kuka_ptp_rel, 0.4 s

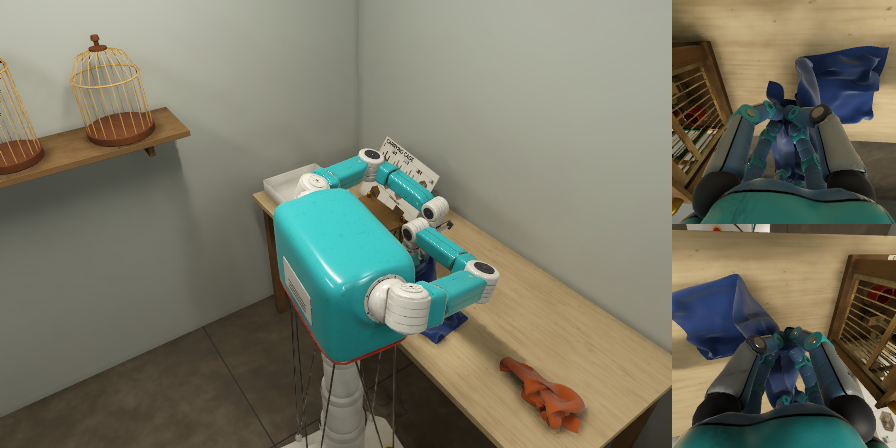R joints 74 2 -76 87 70 -76 45, 311 140 178, -2 22 -98, 61 77 17, 4, tips 0 -3 123, 6 0 123, 0 14 121, -13 0 123. L joints 73 44 -80 103 -101 83 36, 425 168 182, -1 8 -100, 79 -61 -6, 5, tips 0 8 122, 9 0 121, 0 -10 123, -10 0 123. Torso joints 571. Base. Camera -453 -963 1353, 34 73 -59, 90 -44 -2

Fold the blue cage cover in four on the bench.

R: PTP_REL {A1 0.83, A2 1.58, A3 -1.54, A4 0.90, A5 1.28, A6 -4.22, A7 0.08}
R: GRIP(0.1)
L: PTP_REL {A1 -0.41, A2 -3.74, A3 0.27, A4 -3.28, A5 -0.68, A6 -1.56, A7 0.20}
L: GRIP(0.0)
